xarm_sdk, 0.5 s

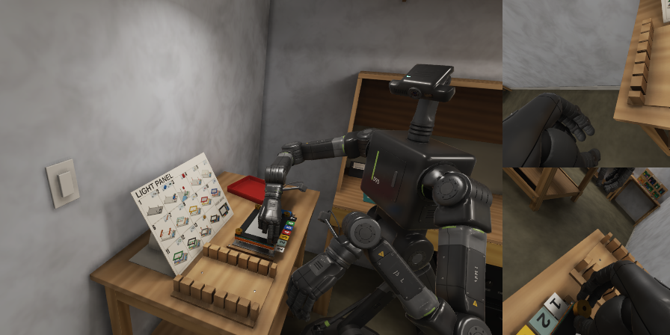R 430 -17 60, 2 4 -100, 27 96 5, 16, tips 14 32 124, 24 64 125, 6 63 125, -10 43 56, -22 42 51. L 432 321 124, 0 0 -100, -97 -24 0, 18, tips 15 -30 125, 21 -63 125, 4 -64 126, -13 -64 121, -27 -65 109. Base. Camera 651 785 656, -15 -92 -37, -99 14 6
right.set_servo_cartesian([429.7, -16.6, 60.3, 177.2, 0.5, 164.3])
right.set_gripper_position(142)
right.move_thumb(13.8, 32.3, 123.7)
right.move_index(23.6, 63.7, 124.9)
right.move_middle(5.6, 63.0, 124.5)
right.move_ring(-9.9, 43.0, 56.2)
right.move_little(-21.9, 42.2, 50.9)
left.set_servo_cartesian([432.3, 321.2, 123.9, 180.0, 0.0, -76.2])
left.set_gripper_position(159)
left.move_thumb(15.5, -30.5, 124.6)
left.move_index(21.2, -63.1, 125.3)
left.move_middle(3.5, -63.8, 125.7)
left.move_ring(-12.7, -64.2, 121.3)
left.move_little(-27.3, -65.4, 109.3)
base.move(0.0, 0.0, 0.0)

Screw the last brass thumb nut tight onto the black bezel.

right.set_servo_cartesian([428.2, -15.3, 60.2, 178.3, -2.7, 103.5])
right.set_gripper_position(7)
right.move_thumb(18.1, 52.6, 116.6)
right.move_index(21.3, 50.7, 120.8)
right.move_middle(5.5, 51.8, 119.6)
right.move_ring(-10.1, 42.4, 56.0)
right.move_little(-21.4, 41.8, 51.2)
left.set_servo_cartesian([432.5, 321.4, 123.8, 180.0, 0.0, -76.1])
left.set_gripper_position(161)
left.move_thumb(15.5, -30.6, 124.6)
left.move_middle(3.5, -63.2, 125.7)
left.move_little(-27.2, -65.0, 109.2)
base.move(0.2, 0.0, 0.0)
